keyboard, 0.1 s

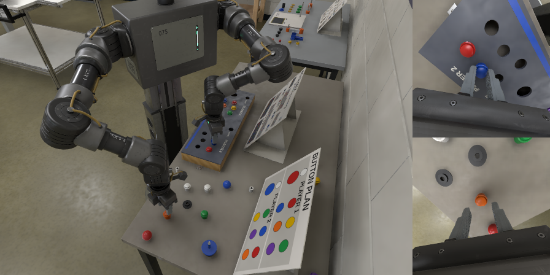R -159 833 481, 0 100 0, 69 0 -72, 40. L 26 821 817, 1 100 0, -24 0 97, 20. Base. Camera 907, -1 70 71, 100 1 0

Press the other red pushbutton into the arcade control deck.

L> f4 x20
